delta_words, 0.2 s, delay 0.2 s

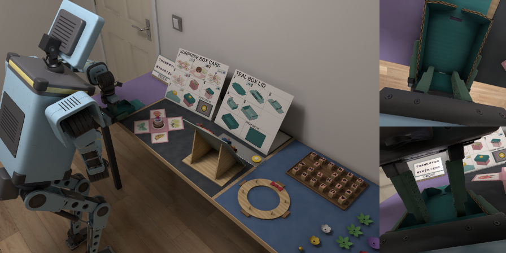R -421 1099 1561, 73 1 68, 68 1 -73, 101. L -453 1089 1531, 2 100 2, 68 0 -74, 40. Base. Camera 1917, -2 62 79, 100 3 0

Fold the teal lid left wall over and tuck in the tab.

R right 4 down 4 away 2 tipaway 0 close 6 L left 12 down 2 near 12 tipnear 1 tipleft 1 B500500500
